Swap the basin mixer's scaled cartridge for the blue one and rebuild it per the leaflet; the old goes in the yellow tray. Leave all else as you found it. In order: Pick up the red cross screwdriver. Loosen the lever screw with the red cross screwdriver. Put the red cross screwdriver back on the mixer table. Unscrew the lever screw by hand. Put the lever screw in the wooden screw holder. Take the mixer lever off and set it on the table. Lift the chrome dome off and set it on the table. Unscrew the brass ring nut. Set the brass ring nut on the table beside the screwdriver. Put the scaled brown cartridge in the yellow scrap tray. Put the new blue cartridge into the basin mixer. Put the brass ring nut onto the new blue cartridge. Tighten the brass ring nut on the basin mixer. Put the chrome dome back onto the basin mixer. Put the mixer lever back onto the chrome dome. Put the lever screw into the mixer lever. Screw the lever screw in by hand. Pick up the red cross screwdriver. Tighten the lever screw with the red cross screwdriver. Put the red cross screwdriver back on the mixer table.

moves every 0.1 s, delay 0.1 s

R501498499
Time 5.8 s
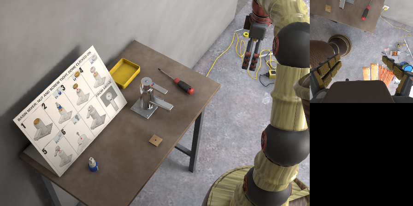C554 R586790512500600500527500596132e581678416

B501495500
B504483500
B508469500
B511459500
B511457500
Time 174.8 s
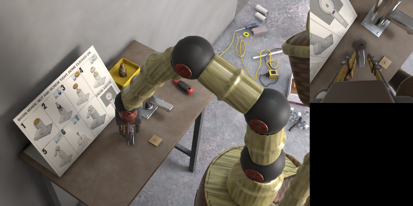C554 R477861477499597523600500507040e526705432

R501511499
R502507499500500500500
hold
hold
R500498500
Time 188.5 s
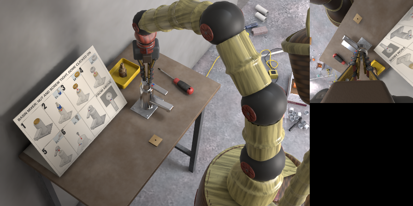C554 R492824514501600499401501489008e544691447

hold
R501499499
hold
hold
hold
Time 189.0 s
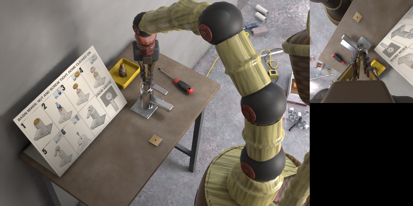C554 R493825514500600500401500489008e544692448

R500500498
R500502498
R501503498
R501503499
R501501499500500501500
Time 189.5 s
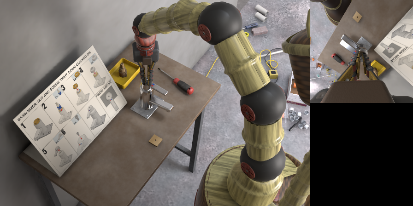C554 R492827514500600500401500489008e543692448

hold
hold
hold
hold
R500500498
R500502498
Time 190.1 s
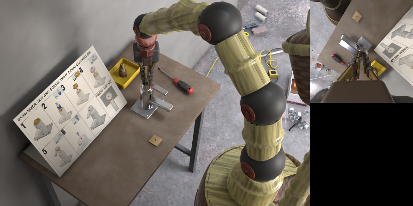C554 R492827514500600500401500489008e543692449

R501503499
R501502499
hold
R501500499
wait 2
R500500499500524500500
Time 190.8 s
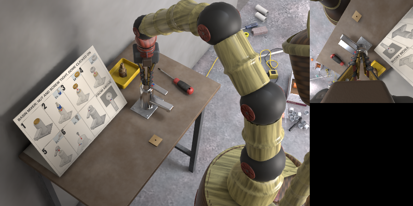C554 R492829514500600500401500489008e543693449

R498500499500548500500
R498500500500562500500
R498500500499563500500
R498500501499563500500
R499500502500564500500
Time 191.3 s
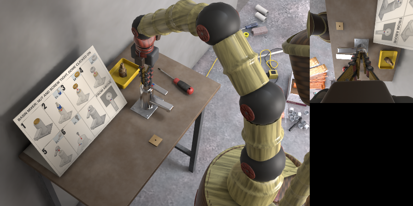C554 R491829514500600500419500558008e542693450

R500500502500564500500
R500500502500564500500
R501500502500563500500
R502500502500563500500
R503499502501563500500
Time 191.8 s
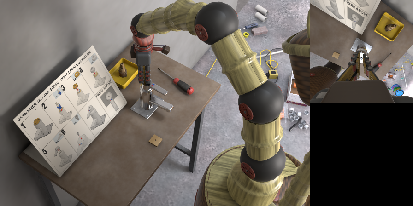C554 R490829516500600500514500599008e541694451

R503499502501564500500
R504499501500563500500
R504499500500563501500
R504499500500563500500
R504499499500563500500
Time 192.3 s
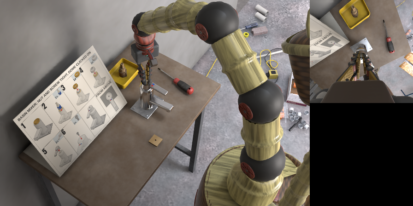C554 R491829517500600499594500534008e542694451

R504499498500563500500
R504499497500563500500
R504499497500562500500
R503499496500562500500
R503499496500563499500
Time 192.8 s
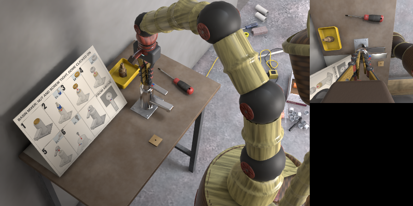C554 R493829517499600500574500432008e543694451

R502499495500563499500
R501499495500563500500
R501499495500559500506
R501499497500539500500
hold
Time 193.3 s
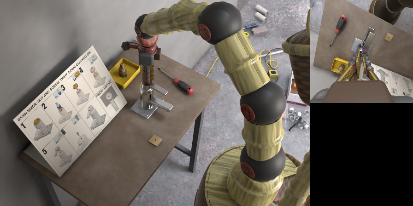C554 R494829515500600500476500403008e543693450

hold
hold
hold
R500498498500496500500
R500498500500476500500
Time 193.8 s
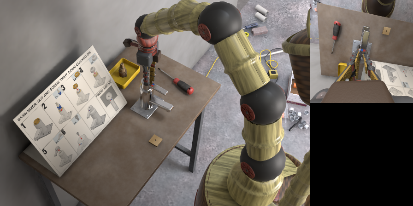C554 R494829515500600500463500407014e543693450

R501498501500454500500
R501498502500440500500
R500498502500437500500
R499498502500437500500
R499498502500438500500
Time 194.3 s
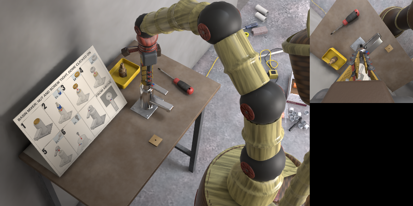C554 R494829516500600500535500406014e543693450

R498498501500438500500
R498498500500437500500
R498498499500437500500
R498498499500437501500
R497498499500437501500
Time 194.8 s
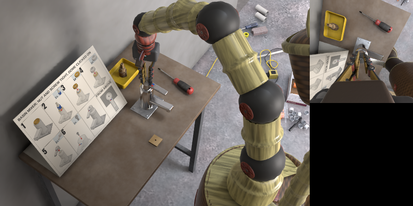C554 R492829517500600500599500487014e542694451

R497498498500437500500
R498499497501438500500
R498499496501438500500
R499498496500437500500
R500498495500437500500
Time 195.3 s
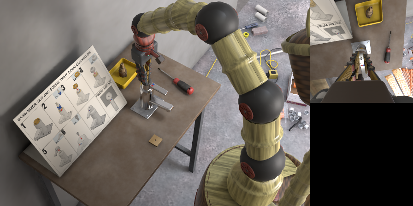C554 R491829516500600500558500581014e542694451

R501498496500438500500
R501498495500438500500
R502498496500437500500
R502499496501437500500
R503499496501437500500
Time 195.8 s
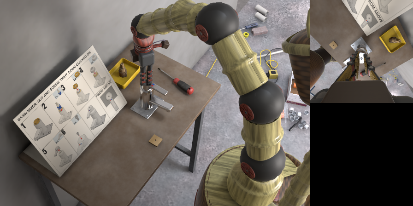C554 R491829515500600500455500589014e542694450

R504498496500437500493
R504498497500438500500
R504498499500442500500
R503498499500461500500
hold
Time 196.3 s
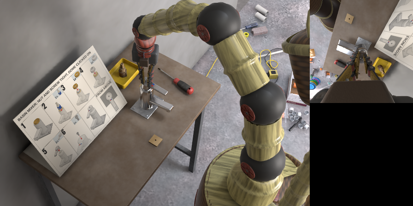C554 R492829514500600500400500504014e543693449

hold
hold
hold
R501498499500500500497
hold
hold
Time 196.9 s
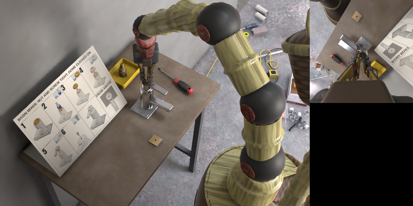C554 R492829514500600500401500489008e543693449

R500498499500524500500
R498498499500548500500
R498498500500562500500
R498498500500563500500
R498498501500563500500
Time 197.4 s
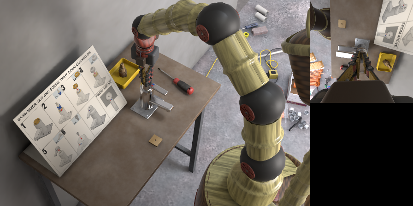C554 R491829514500600500413500550008e542693449

R499498501500563500500
R500498502500563500500
R500498502500563500500
R501498502500562500500
R502498502501562500500
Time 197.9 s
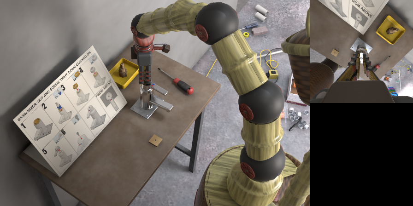C554 R490829515500600499504501600008e542694450

R503498502501563500500
R503498501500563500500
R504498501500563500500
R504498500500562500500
R504498500500562500500
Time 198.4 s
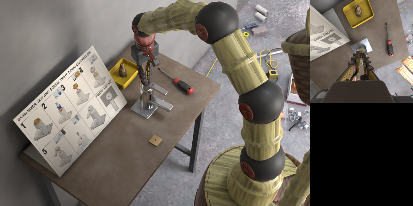C554 R491829517500600500590500543008e542694451

R504498499500563500500
R504498498500563500500
R504498498500563500500
R504498497500562500500
R503498496500562500500
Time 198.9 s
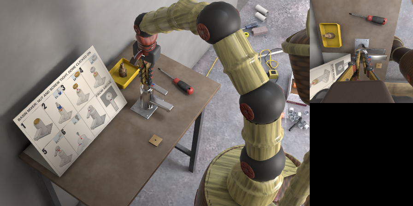C554 R493829517500600500580500441008e543694451

R503498496500563500500
R502498496500563500500
R501498495500563500500
R501498496500558500506
R501498497499538500500
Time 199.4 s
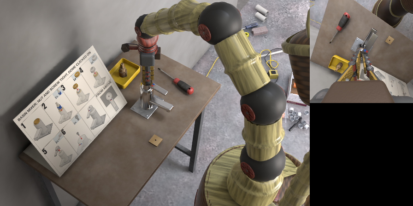C554 R494829515500600501486500401008e543693450

R501498498499516500500
hold
R500499499500496500500
R500499500501476500500
R501499501501454500500
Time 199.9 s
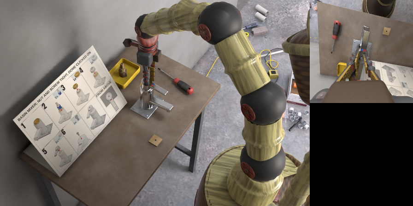C554 R494829515500600500467500406014e543693450

R501498501500440500500
R501498501500437500500
R499498502500437500500
R499499502500438500500
R498498501500438500500
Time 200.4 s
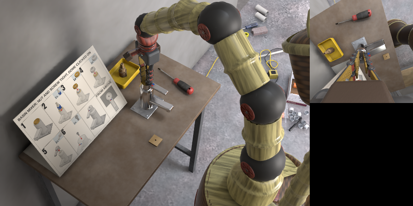C554 R493829516500600500563500422014e543694450

R498498500501437500500
R497498500501437500500
R498498499500437500500
R498498498500437500500
R498498498500437500500
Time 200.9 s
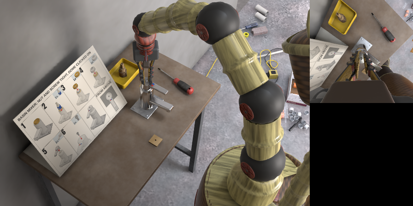C554 R492829517500600500598500520014e542694451

R498498497500438500500
R498498496500438500500
R499498496500437500500
R500498495501437500500
R500499496500437500500
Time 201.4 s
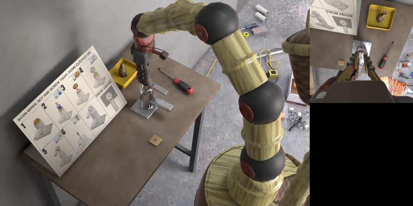C554 R491829516500600500529500596014e542694451

R501499495500438500500
R502499496500438500500
R502498496500437501500
R503498496500437500500
R504498497500437500493
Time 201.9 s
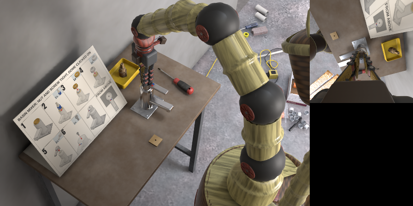C554 R491829514500600500429500570014e542694450

R504498497500438500500
R504498498500442500500
R503499499501461500500
hold
R501498499500497500500
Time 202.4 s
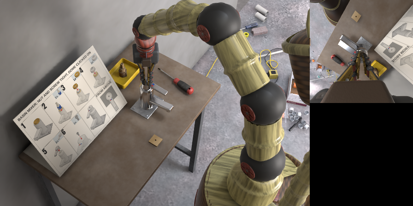C554 R492829514500600500401500490009e543693449

Re497498504
R501498499500500500497
hold
hold
R500498499500525500500
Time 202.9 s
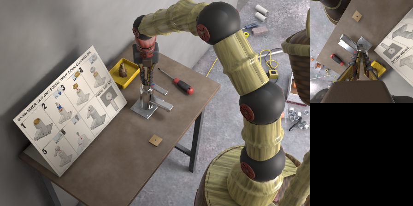C554 R492829514500600500401500489008e542693449

R498498499500549500500
R498498500500562500500
R498498500500562500500
R498498501500563500500
R499498501500563500500
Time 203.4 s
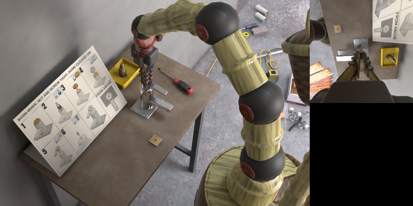C554 R491829514500600500426500567008e542693450

R500498502500563500500
R500498502501562500500
R501498502501562500500
R502498502501563500500
R502498502500563501500
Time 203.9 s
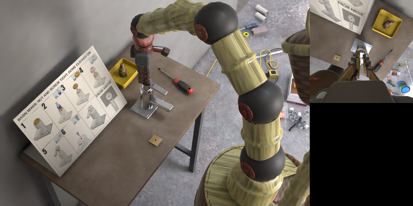C554 R491829516500600500525500597008e541694451

R503498502500563501500
R504498501500563500500
R504498500500563500500
R504498500500562500500
R504498499500562500500
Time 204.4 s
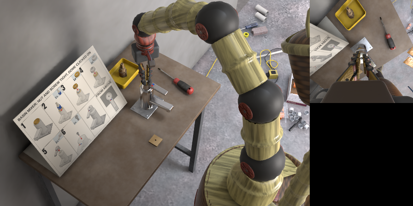C554 R492829517499600500597501523008e542694451

R504498498500562500500
R504498498500563500500
R504498497500563499500
R503498497500563499500
R503498496500562500500
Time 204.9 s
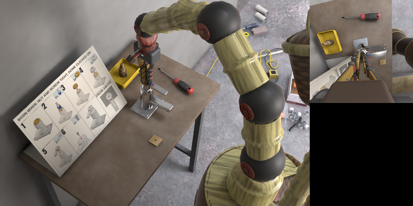C554 R493829516500600500566500425008e543694451

R502498496500562500500
R502498496500563500500
R501498496500559500506
R501498497500539500500
R501498498
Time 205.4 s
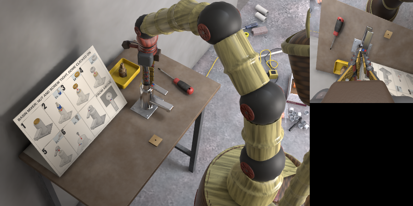C554 R493829515500600500469500405008e543693450

hold
R501498498500500500500
hold
R500499498500496500500
R501499500500476500500
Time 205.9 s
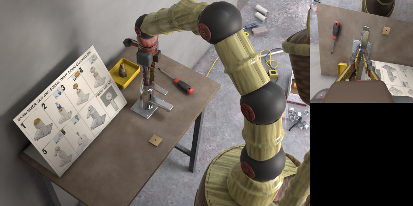C554 R494829515500600500463500407014e543693450

R501499501500453500500
R501498502500440500500
R500498502501438500500
R499498502501437500500
R499498501500437500500
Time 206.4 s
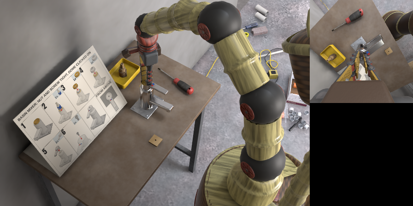C554 R493829516500600500545500410014e543693450

R498498501500437500500
R498499501500438500500
R498499500500437500500
R498498499500437500500
R497498498501437500500
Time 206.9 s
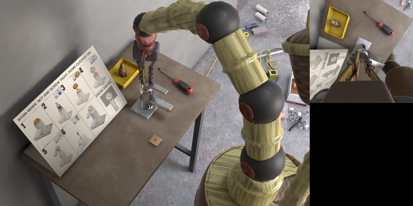C554 R492829517500600500600500498014e542694451

R497498497501438500500
R498499496500438500500
R499498496500437500500
R499498497500437500500
R500498496500437500500
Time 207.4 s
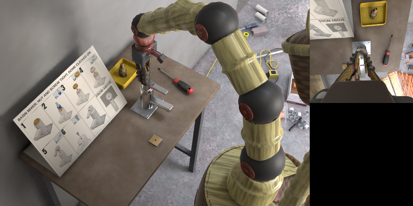C554 R491829516500600500548500587014e542694451

R500498496500438500500
R501499495500438500500
R502498495501437500500
R503498496501437500500
R503498496500437500500
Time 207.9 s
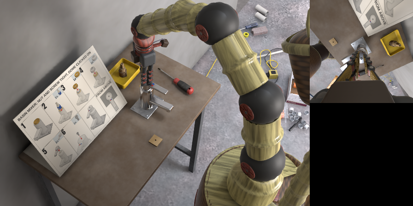C554 R491829515500600500445500584014e542694450

R503499497500438500493
R504499498500438500500
R504498498500441500500
R503498498500461500500
hold
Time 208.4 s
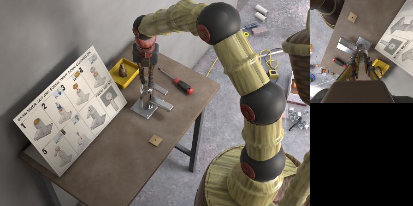C554 R492829514500600500400500495013e543693449

R501498499500497500500
R501498499
hold
R501498499500501500497
hold
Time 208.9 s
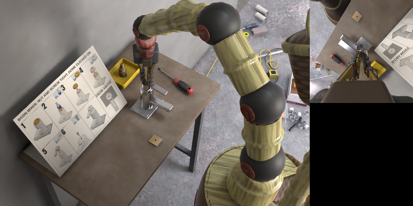C554 R492829514500600500401500489008e543693449

hold
R500498499501524500500
R498498499501548500500
R498498500500562500500
R498498501500562500500
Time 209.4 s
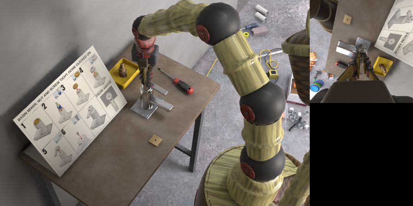C554 R492829514500600500405500530007e542693449

R499498501500563500500
R499498502500563500500
R500498502500563501500
R501498502500562500500
R501498502501563500500
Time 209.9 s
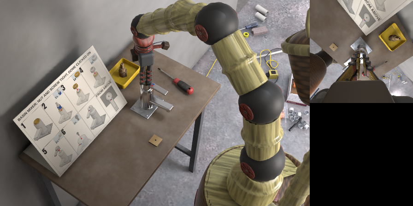C554 R490829515500600500482500598007e542694450

R502498502500563500500
R503498502500563500500
R503498501500562500500
R504498501500562500500
R504498500500563500500
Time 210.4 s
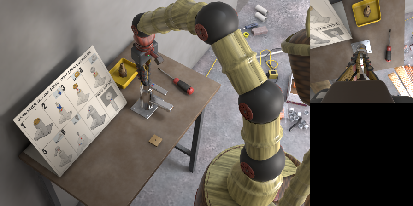C554 R491829517500600500578500562008e542694451

R504498499500563500500
R504498499500563499500
R504498498500562499500
R504498497500562500500
R504498497500563500500
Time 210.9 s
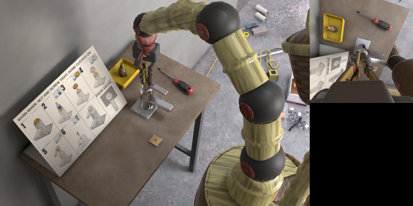C554 R493829517500600500592500460008e542694451

R503498496500563500500
R503498496500563500500
R502498495500562500500
R501498495500563500500
R500498496499559500506
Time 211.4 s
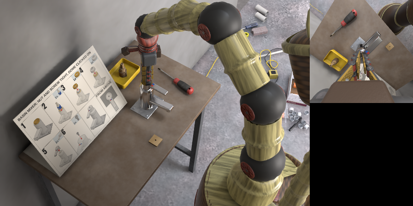C554 R494829515500600500496500400008e543693450

R500498497500539500500
R501498498500516500500
hold
R501499499500496500500
R501499500500476500500
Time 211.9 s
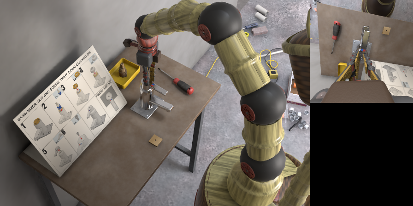C554 R494829515500600500463500407014e543693450

R501498501500453500500
R501498502500440500500
R500498502500438500500
R499499502500437500500
R499499501500437500500
